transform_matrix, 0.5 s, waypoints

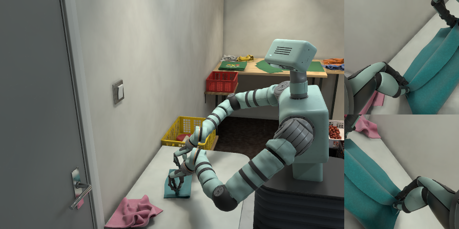R 559 -102 148, 3 0 -100, 98 17 3, 1, tips 13 27 105, 18 41 105, 3 42 104. L 525 91 148, 3 -1 -100, -100 -6 -3, 0, tips 13 -30 105, 17 -42 106, 4 -42 105. Base. Camera 153 1308 997, 28 -89 -36, -96 -28 -3
right matrix: -0.171 0.985 0.030 0.559 0.985 0.171 0.005 -0.102 -0.001 0.030 -1.000 0.148; gripper: 0.001; thumb: 0.013 0.027 0.105; index: 0.018 0.041 0.105; middle: 0.003 0.042 0.104
left matrix: 0.059 -0.998 0.028 0.525 -0.998 -0.060 -0.005 0.091 0.007 -0.028 -1.000 0.148; gripper: 0.000; thumb: 0.013 -0.030 0.105; index: 0.017 -0.042 0.106; middle: 0.004 -0.042 0.105
base: 0.000 0.000 0.000

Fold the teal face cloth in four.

right matrix: -0.171 0.985 0.035 0.566 0.985 0.171 0.006 -0.101 0.000 0.035 -0.999 0.132; gripper: 0.000; thumb: 0.015 0.052 0.095; index: 0.016 0.026 0.098; middle: 0.003 0.037 0.102
left matrix: 0.059 -0.998 0.032 0.532 -0.998 -0.059 -0.007 0.092 0.009 -0.031 -0.999 0.132; thumb: 0.015 -0.053 0.095; index: 0.016 -0.027 0.099; middle: 0.004 -0.037 0.102
